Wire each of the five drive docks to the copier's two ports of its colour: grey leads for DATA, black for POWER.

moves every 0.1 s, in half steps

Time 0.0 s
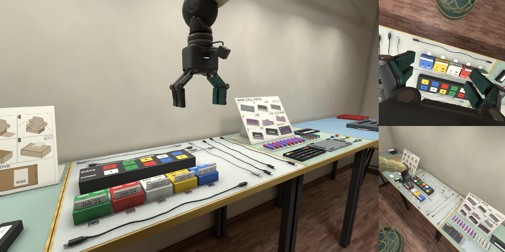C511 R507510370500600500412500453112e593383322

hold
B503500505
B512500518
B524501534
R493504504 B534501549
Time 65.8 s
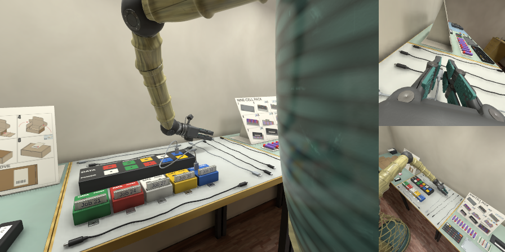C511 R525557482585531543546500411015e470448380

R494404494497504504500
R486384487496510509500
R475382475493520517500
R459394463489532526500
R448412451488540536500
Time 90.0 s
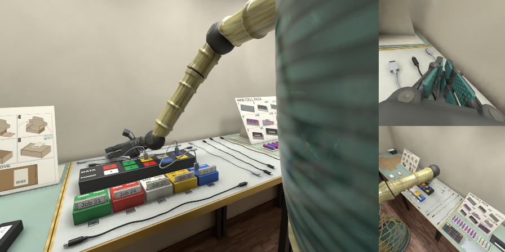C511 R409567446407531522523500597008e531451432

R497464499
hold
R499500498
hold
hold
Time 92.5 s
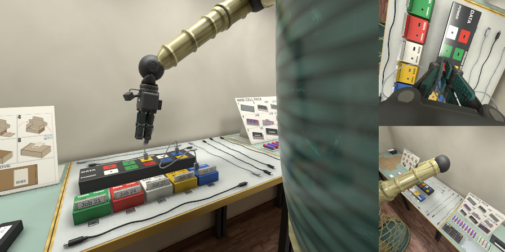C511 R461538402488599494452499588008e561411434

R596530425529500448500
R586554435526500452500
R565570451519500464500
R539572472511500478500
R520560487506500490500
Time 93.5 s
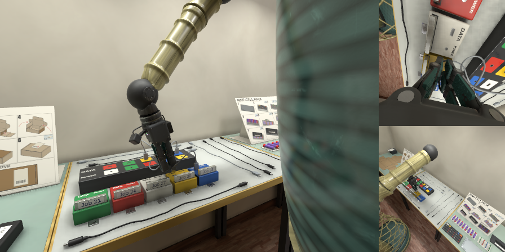C511 R481557386524596514451499587008e529410424

hold
hold
hold
hold
hold
R500502500
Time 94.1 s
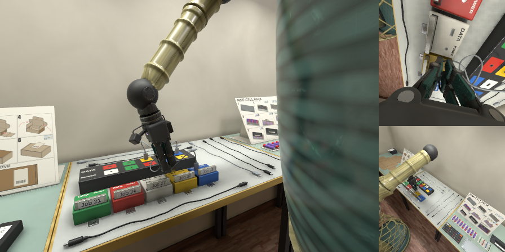C511 R481557386524596514451499587008e529410424

R499506498499502498500
R499510498
R499510498
R499510498
R502510499
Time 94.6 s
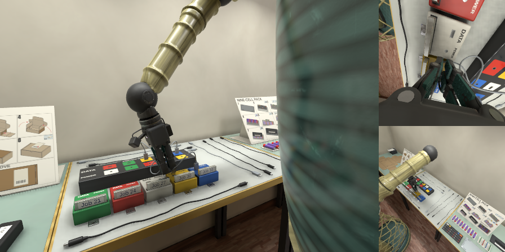C511 R481560386525596514452500588008e527412424

R502508499
R503504501
hold
R504504503
hold
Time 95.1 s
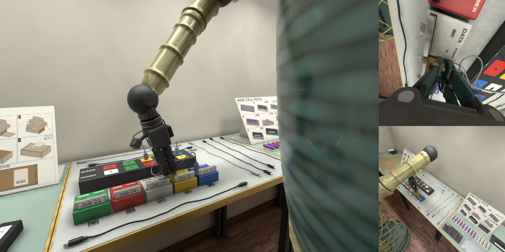C511 R481561386525596514452500588008e527413424

R500504500
R499508498
R499510498
R499514498
R499518498
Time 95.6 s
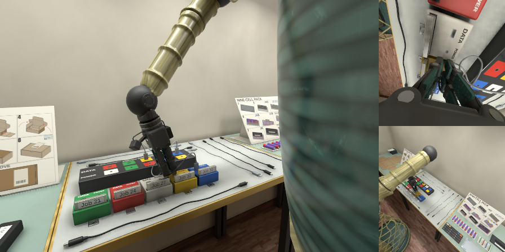C511 R481561386526595515452500588008e526413424

R499518498
R499522498
R499524498
R499524498
R499526498
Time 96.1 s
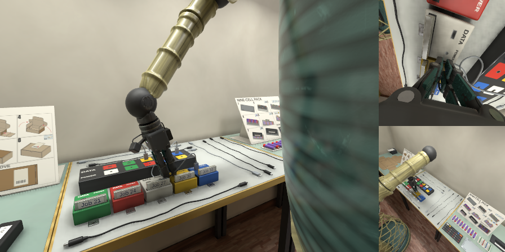C511 R481563386527595515452499588008e524414423

R498500501498500501500
R498500501496500502500
hold
hold
hold
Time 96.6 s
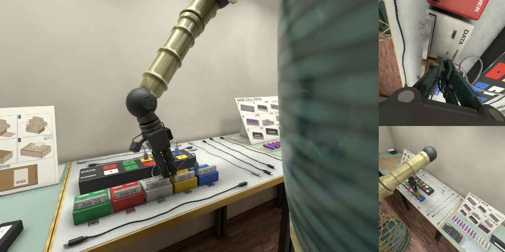C511 R481563386527595514452500588008e525414423

hold
R499500498497500504500
hold
R499498498
hold
hold
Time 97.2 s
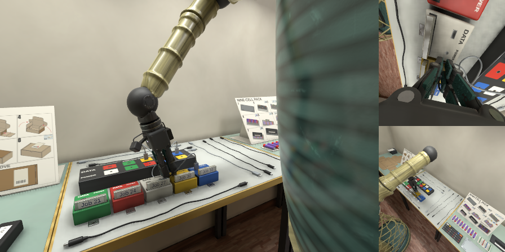C511 R481563386526596514452500588008e526414424

R497498499498500501512
hold
hold
hold
R502490499500500500510
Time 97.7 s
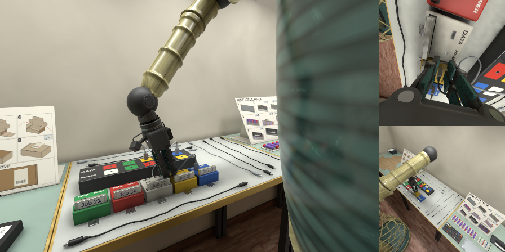C511 R481562386525596513452501588023e526414424

R502476499
R499450503500504500500
R500420509499508503500
R501398527496520509500
R505394552494536515500
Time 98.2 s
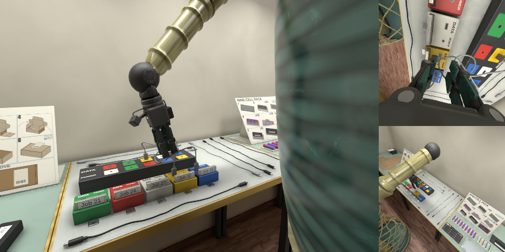C511 R481543390522597509462500592030e538403425

R508404578494552522500
R510422595493562529500
R514446606496568534500
R519470610501570536500
R520484612507570537500e637524510
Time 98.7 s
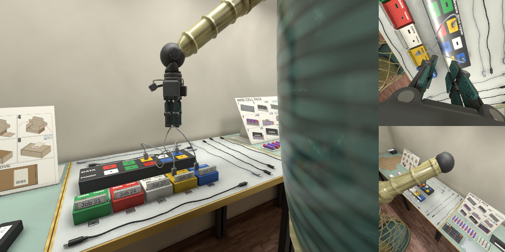C511 R484528414498600500514500599030e580399431

R521490614512570539500e627526504
R526492615518568538500e611528499
R529492616524566537500e597534498
R526494620532562537500e587548501
R525494621538556536500e577564504
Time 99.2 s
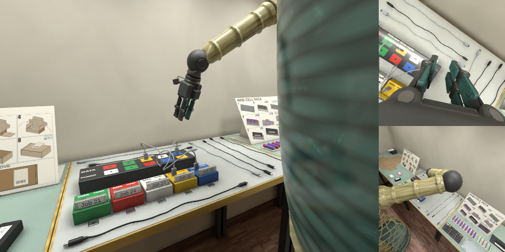C511 R492525448469589532572501569030e610409431

R526496623540546533500e566574505
R525496621544534531500
R524496619546522530500
R522498616547510527500
R520514608543502525500
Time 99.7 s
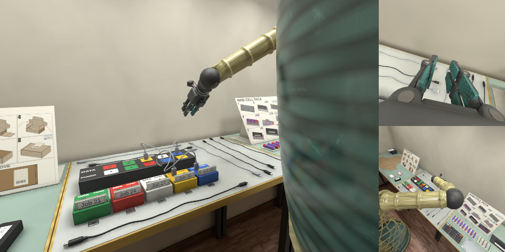C511 R499525481459560569586501551030e625428432

R517538593539500522500e502556508
R513560579533500519500e478550514
R507576560526498515500e462552518
R505588543522498511500
R503602530516500509500
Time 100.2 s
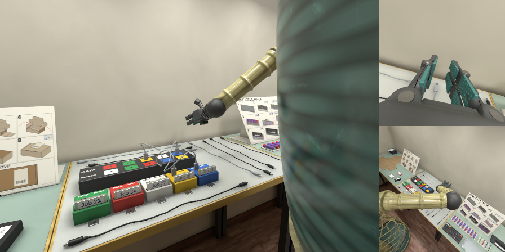C511 R503544499452535581586501551030e619442435

R502612520512500505500
R499604510508498502500
R497586499
R496560493
R497534495
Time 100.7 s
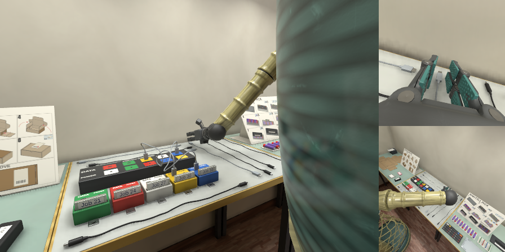C511 R503565501451530582586500551030e605454439

R496516497
hold
hold
hold
hold
R499498498500500500495
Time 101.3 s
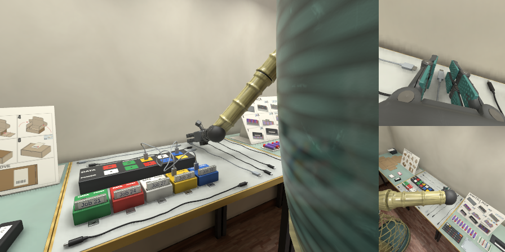C511 R503567501451531582586500551030e604456439

R502500499
R504500503
R505500504500502500500
R505502504
R502504504
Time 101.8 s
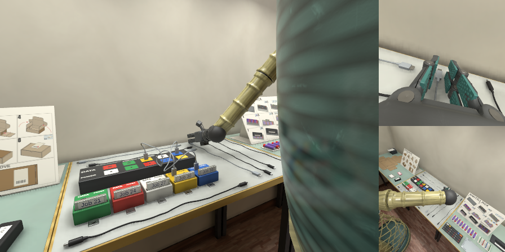C511 R504568502452531582586500550025e604456439

R499504503
R499506503
R498508501
R496508502
R495506503
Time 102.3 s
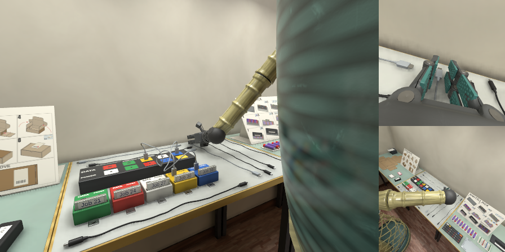C511 R503570503452531582586500550025e602457440

R496506505
R497506504
R497506504
R499498498
hold
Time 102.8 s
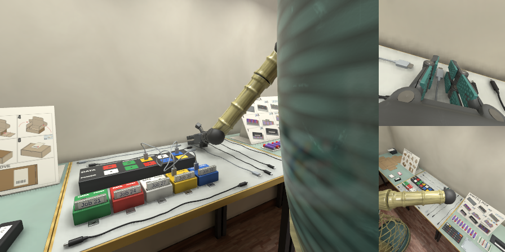C511 R503571504452531582586500550025e601458440

hold
hold
R500498500
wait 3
R500498500500500500475
hold
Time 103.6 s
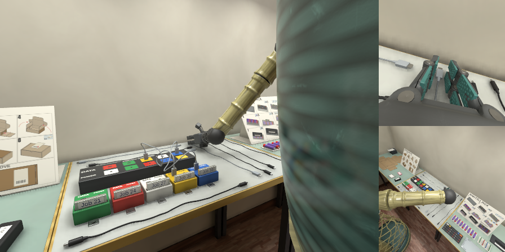C511 R503571504452531582586500550025e601458440

hold
hold
R499496498
R499490498
R499480498
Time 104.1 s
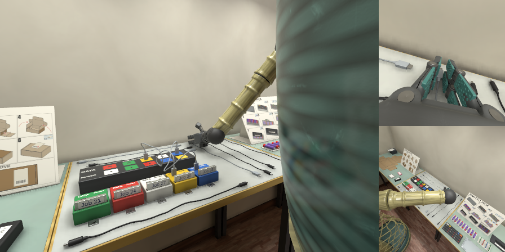C511 R503571504452531582586500550015e601457440

R501464497
R501452497
R499460498
hold
hold
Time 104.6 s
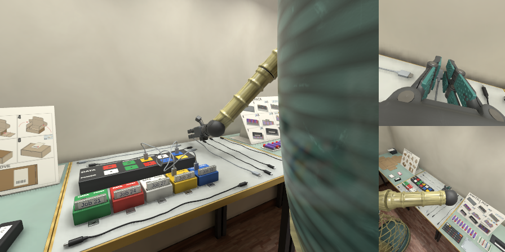C511 R503562504452531582586501550015e606453439

hold
hold
R500482500
R499462498
R499432498496498497500
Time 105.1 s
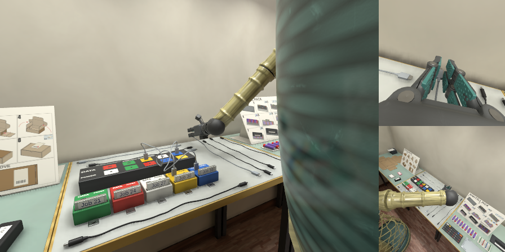C511 R503560504452531582586500550015e608451439

R498408496494494497500
R496408493489488492500e573456479
R493422488484482488500e565460478
R491436487482480487500e553462480
R487448489482478487500e531454486
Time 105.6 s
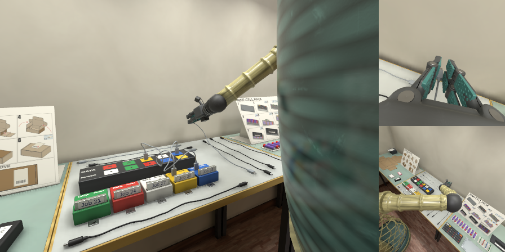C511 R502539502447542574581500559015e624440434

R489458488483478486500e515450490
R488462486485480485500e496436493
R487468484484478484500
R484472484483476482500
R484472484482476480500
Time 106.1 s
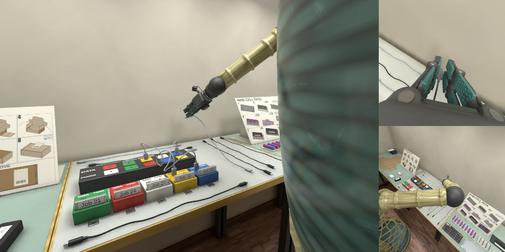C511 R498529498440561551565501576015e621421432

R486478483483476477500
R486484483485476476500
R483488482488476477500
R481494478489474476500
R480498476489470472500e354424470
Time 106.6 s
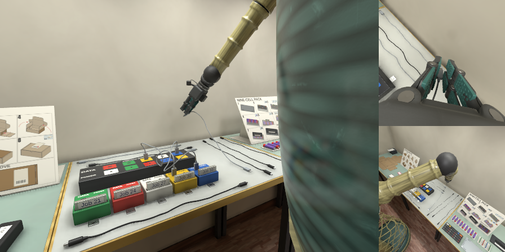C511 R495525493443576531548501588015e590391427

R479500473488468470500e360444469
R476504465489464467500e358456465
R473506455491458462500e348468459
R470506448492450456500e340476453
R466510441498444454500
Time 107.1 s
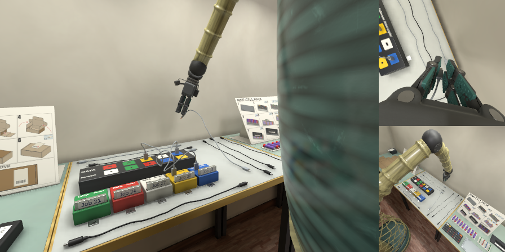C511 R489526483466594503510500599015e553380417

R464510433503438451500
R469512426508436452500
R470510423512434455500
R476512422517430459500
R479510420520428466500
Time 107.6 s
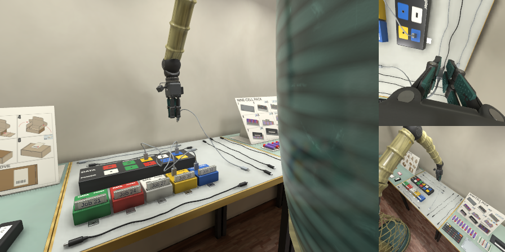C511 R481528465506600504452500588015e514377396

R480510417520426473500
R483508418519426481500e431480406
R488504420514424488500e458474423
R489502422508422493500e485468442
R493502424504420498500e506466465
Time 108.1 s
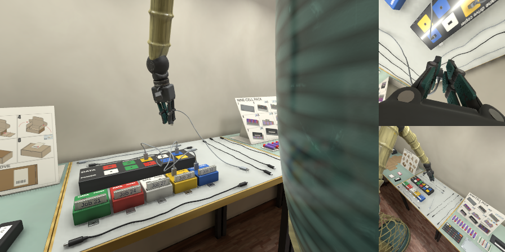C511 R477530445512596525409500542015e498371374

R492508427500420500500e516472482
R492520431498422501500e512486496
R491542437498424501500e496508505
R491570446500432500500e469540510
R493588458500446500500e448562510
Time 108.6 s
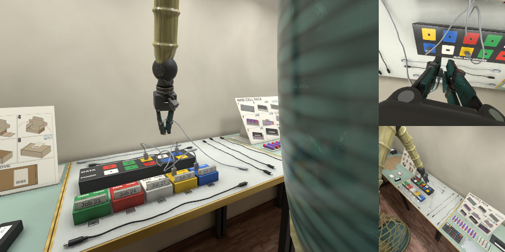C511 R474536427492596528404500471015e496371371

R496584475498470501500
R499566489500488500500
R501544497
R501524497
hold
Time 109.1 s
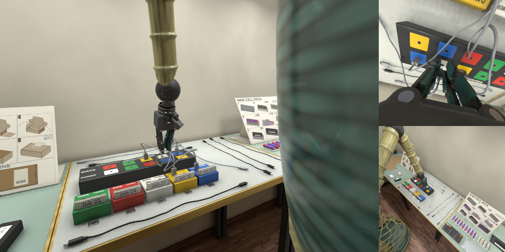C511 R474555422486596525412500452015e485384372

hold
hold
hold
R500502500
R500504500
R500506500
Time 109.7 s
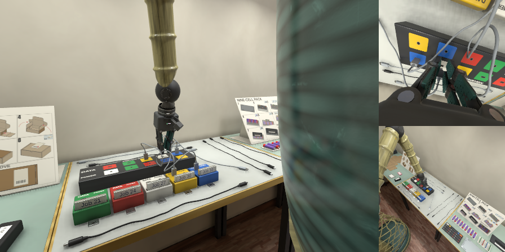C511 R474555422486596525412500452015e485385372

R501506502
R501508502
R500508500498500501500
R500508500
R502508499
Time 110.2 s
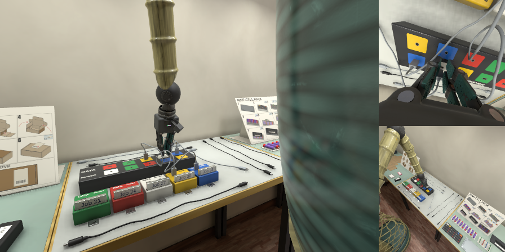C511 R474557423486596524412499452015e485387374

R499508498
R498504496
R496504497
R496504497
hold
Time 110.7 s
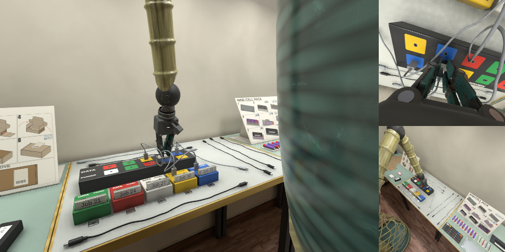C511 R473558422486596525412500452015e483388373

R499504498
R502506499
R502510499
R502514499500500500500
R502516499
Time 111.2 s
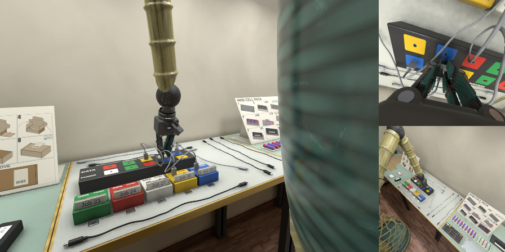C511 R473559422485596525412499452015e482389372

R502518499
R501522497
R501524497
R503524496
R503524496
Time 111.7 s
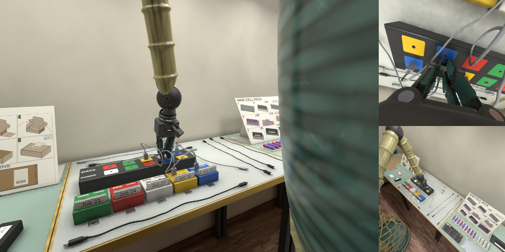C511 R473561422485595527412499452015e480392370

R503528496
R503530496
R499502503500500500500
hold
R498500501497500499500
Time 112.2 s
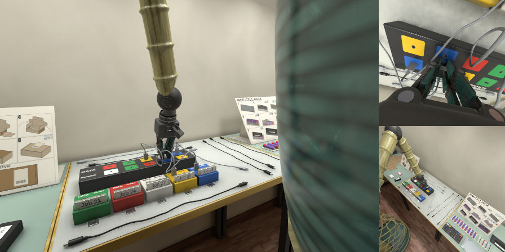C511 R473561422484595528412500452015e479392368

hold
hold
hold
R498500501
hold
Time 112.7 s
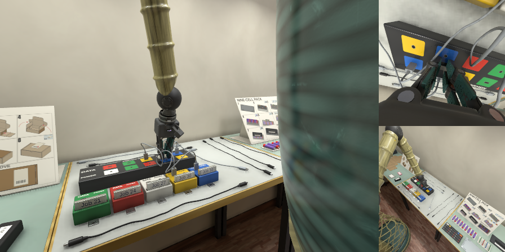C511 R473561422484595527412499452015e479392369

hold
R498498501500500500512
hold
hold
R502500499
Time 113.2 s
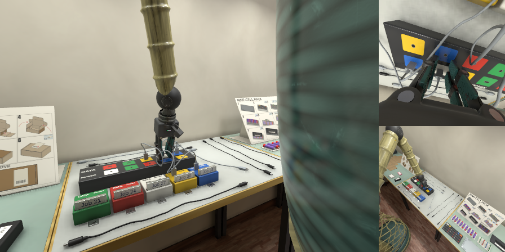C511 R473561422484595527412499452027e479392369

R502492499500500500503
R502476499
R508450498496500497500
R521422497490500494500
R533420498485500492500
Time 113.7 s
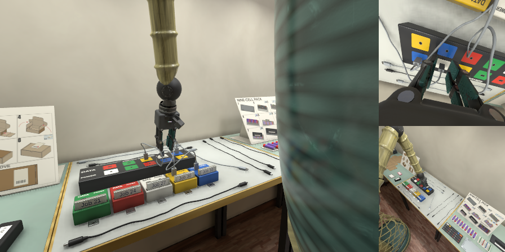C511 R475551422487596524412500452030e489380373

R541440500481500490500
R541458500478500489500
R543466499477500487500e641474601
R551476497474500485500e632494592
R558484498468500483500e618510584
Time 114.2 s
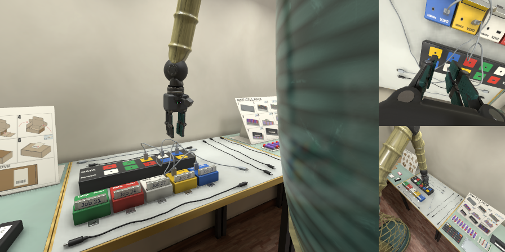C511 R487539422497600506412500452030e525369397

R568490500462498480500e605520575
R591490501452496474500e601534577
R611490499442492465500
R625492500437484459500
R629496503435476456500
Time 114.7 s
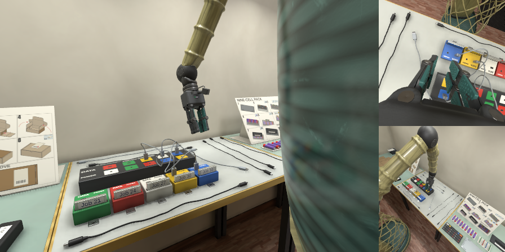C511 R509536421520593468415500448030e550379417

R624498503438470452500
R619508501441468450500
R603538501451468452500e431614533
R586572499461470457500e418634529
R562600501473476467500e421640522
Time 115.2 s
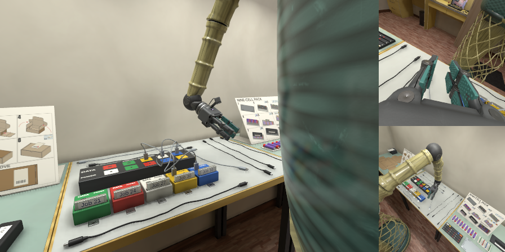C511 R542543422566546441433500425030e541406427

R539612501483482477500e433638516
R520602498493490488500e456616510
R507582496
R502554499
R500532500
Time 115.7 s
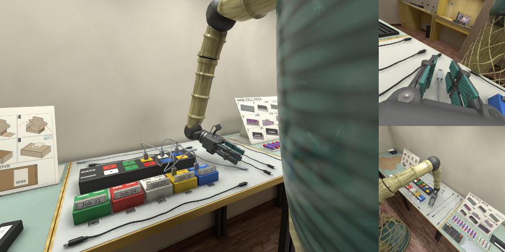C511 R547567422575533443440501420030e530433430

R499514498500500500500
hold
hold
hold
hold
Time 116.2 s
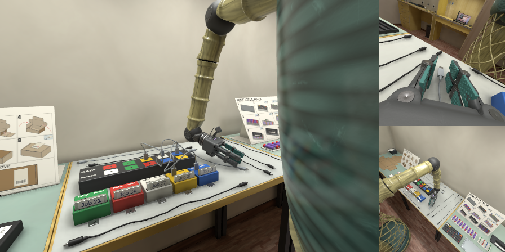C511 R547569422575533443440501420030e529435430

R501498497500498500495
R500496496499496498500
R501496493497496499500
R500496491496496497500
R501498493
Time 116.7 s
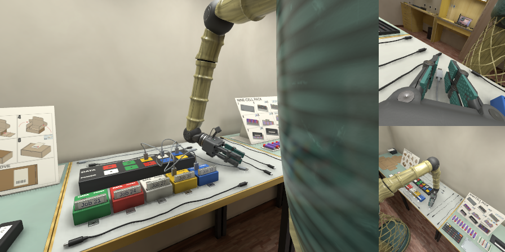C511 R547568421578531445442500418025e528435429

R502502495
R504506495
R504508495
R504508495
R503508496
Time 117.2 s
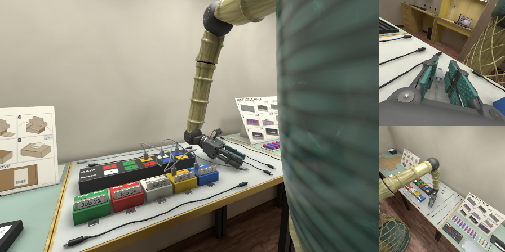C511 R548570420578531445442500418025e527436429

R505508497
R505506497
R504506495
R504508495
R504508495
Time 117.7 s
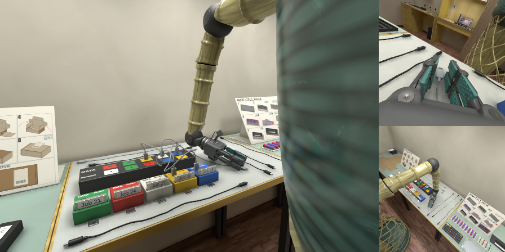C511 R549571419578531445442500418025e527438430

R500500500
hold
hold
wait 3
R499498498
R499498498500500500475
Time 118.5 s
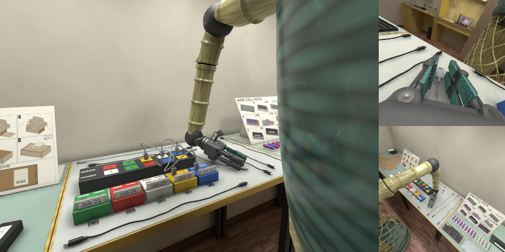C511 R549571420578531445442500418025e527437430

hold
hold
hold
R500498500
R500490500
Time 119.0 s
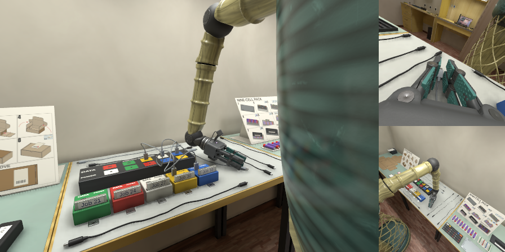C511 R549571420578531445442500418015e527437430

R500478500
R499460498
R501452497
R499466498
hold
